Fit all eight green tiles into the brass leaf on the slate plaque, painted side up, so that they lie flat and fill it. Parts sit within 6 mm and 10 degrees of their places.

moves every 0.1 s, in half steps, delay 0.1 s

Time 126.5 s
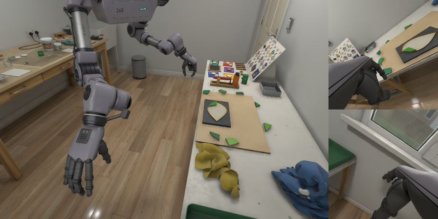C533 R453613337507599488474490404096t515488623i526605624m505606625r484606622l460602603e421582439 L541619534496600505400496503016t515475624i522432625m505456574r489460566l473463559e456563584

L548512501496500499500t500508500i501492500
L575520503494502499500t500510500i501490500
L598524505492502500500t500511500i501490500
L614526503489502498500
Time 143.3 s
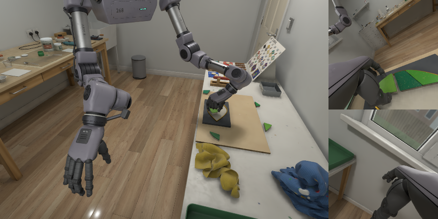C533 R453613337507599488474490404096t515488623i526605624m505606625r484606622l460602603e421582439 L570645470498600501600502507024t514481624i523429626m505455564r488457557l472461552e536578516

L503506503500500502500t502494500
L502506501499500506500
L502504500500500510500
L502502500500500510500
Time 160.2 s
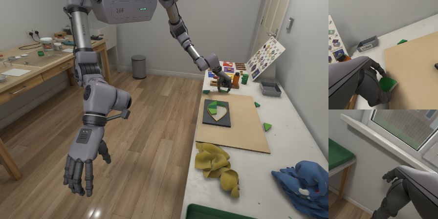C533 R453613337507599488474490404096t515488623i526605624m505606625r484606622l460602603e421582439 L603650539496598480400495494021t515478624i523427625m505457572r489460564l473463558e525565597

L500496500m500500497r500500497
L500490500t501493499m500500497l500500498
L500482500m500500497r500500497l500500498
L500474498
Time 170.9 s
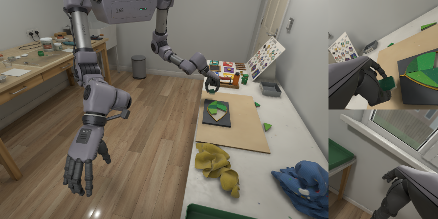C533 R453612337507599488474490404096t515488623i526605624m505606625r484606622l460602603e421582439 L577638510502600501405502470019t515476624i523430625m505455564r488458557l472460552e494587560

L513500390500438500500
L513498392500438500500
L513498392500438500500
L512500396500442500500
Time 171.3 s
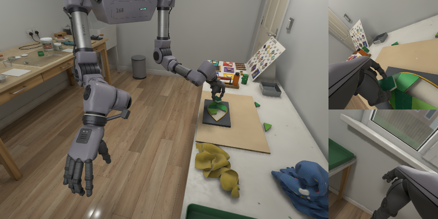C533 R453613337507599488474490404096t515488623i526605624m505606625r484606622l460602603e421582439 L580638487502600501428502431019t515476624i523430625m505455564r488457557l472460552e502588526

L510504411500450500500
L508510430500460500500
L505516462500478502500
L503518485500490502500
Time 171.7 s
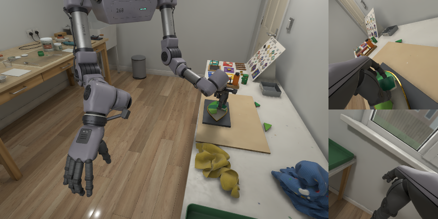C533 R454612337507599488474490404096t515488623i526605624m505606625r484606622l460602603e421582439 L581639472501600502451503413019t515477624i523430625m505455564r488457557l472460552e512582507

L501514498
L500508500
hold
hold
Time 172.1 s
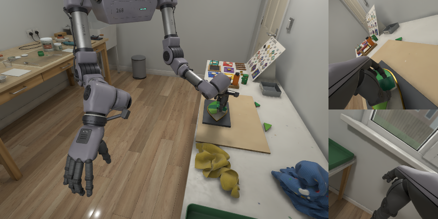C533 R453613337507599488474490404096t515488623i526605624m505606625r484606622l460602603e421582439 L581641472501600502452503412019t515477624i523430625m505455564r488457557l472460552e513581507

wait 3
L500504500500498502500
L500510500500496502500
L500512498504496499500
L498512499505498497500
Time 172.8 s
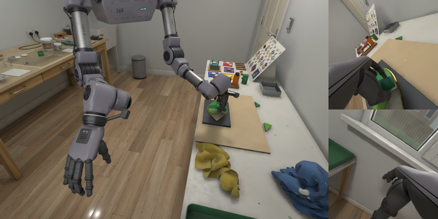C533 R453613337507599488474490404096t515488623i526605624m505606625r484606622l460602603e421582439 L581643472500600503454502411019t515477624i523430625m505455564r488457557l472460552e514580506

L497508503507500496500
L496506507511500493500
L495504503514500488500
L493504498515500486500
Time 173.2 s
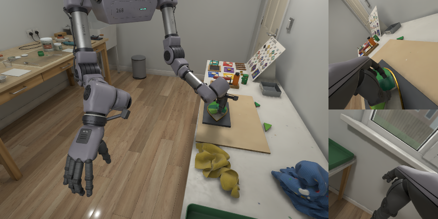C533 R453613337507599488474490404096t515488623i526605624m505606625r484606622l460602603e421582439 L581645473504599510454511412019t515477624i523430625m505455564r488457557l472460552e514580504

L497504495514500488500
L499504496510500491500
L500502500507498496500
L500500502
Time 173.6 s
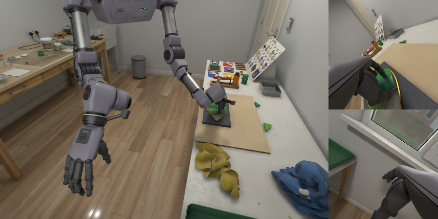C533 R453613337507599488474490404096t515488623i526605624m505606625r484606622l460602603e421582439 L580645472512598519456522413019t515477624i523430625m505455564r488457557l472460552e515578500

L502500500500498500500
Lt501495499i500504499
Lt500498500i500501500
Lt500501500i500499500
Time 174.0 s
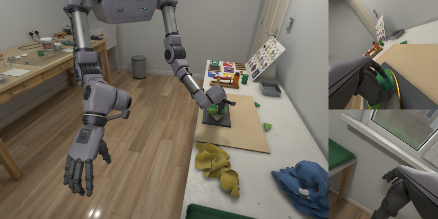C533 R453613337507599488474490404096t515488623i526605624m505606625r484606622l460602603e421582439 L581645472512597519457522413019t515477624i523430625m505455564r488457557l472460552e515577500

hold
hold
hold
Lt500501500m500500501r500500501l500500501
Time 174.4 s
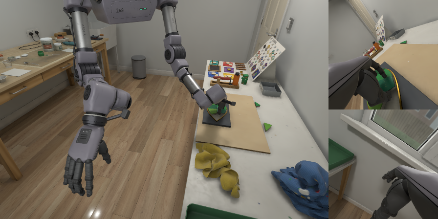C533 R453613337507599488474490404096t515488623i526605624m505606625r484606622l460602603e421582439 L581645472512597519457522413021t515478624i523429625m505455564r488457557l472460552e515577500

Lm500501505r500502505l500501504
L500496500t500502500i500499500m500501507r500501505
L500490500m500501507r500501505l500501504
L500486500i500499501m500500505r500501505l500501504
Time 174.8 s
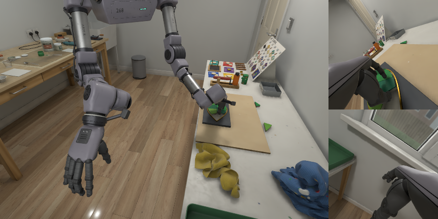C533 R453613337507599488474490404096t515488623i526605624m505606625r484606622l460602603e421582439 L581644473512597519457522413022t515479624i523428625m505457571r488459562l473461556e515578500

L498484500m500500503
L500484500m500500502r500501503l500501502
L500488500
L502492500
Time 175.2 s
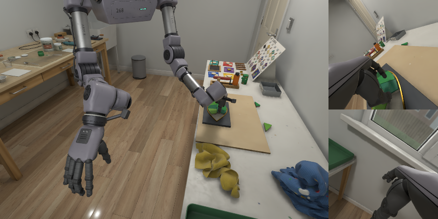C533 R453613337507599488474490404096t515488623i526605624m505606625r484606622l460602603e421582439 L581641473512597519457522413022t515480624i523428626m505457574r489460566l473462559e514578501

hold
hold
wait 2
L507496502500502500500t500499501i500504500
L518492508498508500500t500500501i500502499
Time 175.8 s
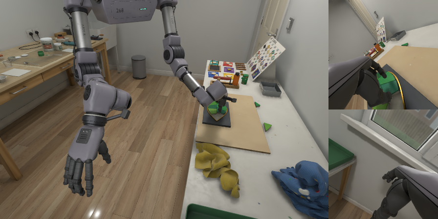C533 R453613337507599488474490404096t515488623i526605624m505606625r484606622l460602603e421582439 L581641473512597519456522413022t515480624i523428626m505457574r489460566l473462559e514578501

L546486522497518503500t500495500i499506499m500500499r500500499l500500499
L574482536495528503500t500498500i500501500m500500501r500500501l500500501
L602484547495536505500t500497499m500500501r500500501
L614490555493542506500t501494499i500504499m500500499r500500499l500500499
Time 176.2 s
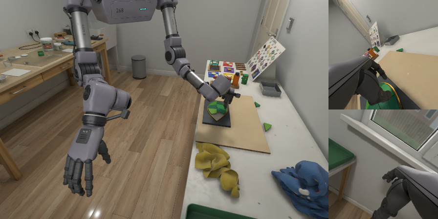C533 R453613337507599488474491404096t515488623i526605624m505606625r484606622l460602603e421582439 L595638479512598514440518422017t515477624i522432626m505457575r489460566l473462560e518582510

L620494555494544508500t500499500i500499500m500500499r500500499l500500499
L618498554494544508500i500499500m500500499l500500499
L620498553494546508500m500500501r500500501l500500501
L618502554494544508500
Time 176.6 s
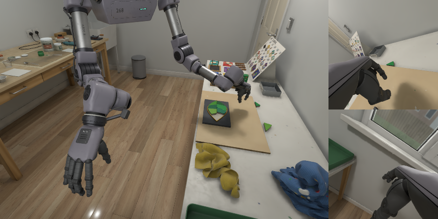C533 R453613337507599488474491404096t515488623i526605624m505606625r484606622l460602603e421582439 L621637490509599506417511445016t515475624i522432625m505457574r489460566l473462559e532582525

L618512554496542507500
L611522549496540507500
L583530536497530505500
L553534524499520504500
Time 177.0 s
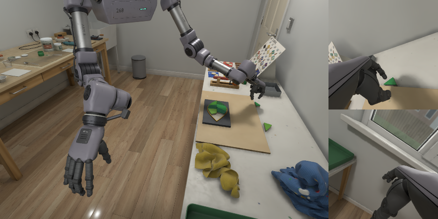C533 R454613337507599488474491404096t515488623i526605624m505606625r484606622l460602603e421582439 L643641501505600502405505470016t515476624i522431625m505457574r489460566l473462560e547576532

L523528511499510502500
L507518504
hold
hold
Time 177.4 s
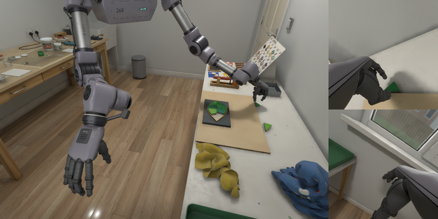C533 R453613337507599488474490404096t515488623i526605624m505606625r484606622l460602603e421582439 L646645502503600501403504474016t515476624i522431625m505457574r489460566l473462560e550573530

hold
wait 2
L498500507 B501501498
L496500519500498500500 B502501495
L495500532500496500500 B504502491
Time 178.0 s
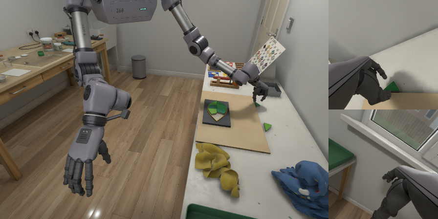C533 R453613337507599488474490404096t515488623i526605624m505606625r484606622l460602603e421582439 L646645502504600501403504474016t515476624i522431625m505457574r489460566l473462560e550574531

L491500541500494500500 B506502487
L489500550500494500500 B508502484
L489500558500494500500 B509503482
L487502565500492500500 B509503480
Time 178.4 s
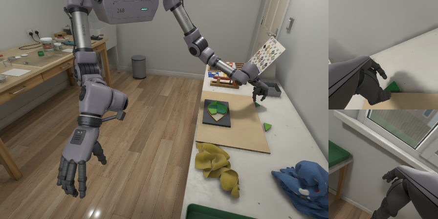C533 R448613336507599488470491405096t515488623i526605624m505606625r484606622l460602603e420582439 L646645502504600501403504474016t515476624i522431625m505457574r489460566l473462560e551576535

L488500569500492500500 B509504479
L484500572500490500500 B510504478
L484500572500490500500 B511504477
L487500567500492500500 B510503478
